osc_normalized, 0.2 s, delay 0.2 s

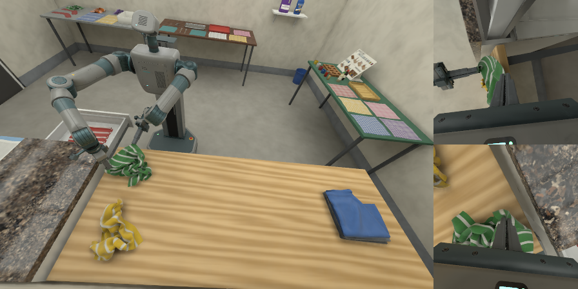R 736 -121 881, 0 1 -100, -58 -82 -1, 3. L 486 -94 805, 92 -17 -35, -35 5 -94, 2. Base. Camera 1176 465 1752, -63 3 -77, -8 99 11

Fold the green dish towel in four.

[-0.035, -0.012, 0.112, 0.056, 0.010, -0.086, 0.92, 0.012, 0.040, 0.172, -0.022, 0.200, 0.002, 1.00, 0.000, 0.000, 0.000]
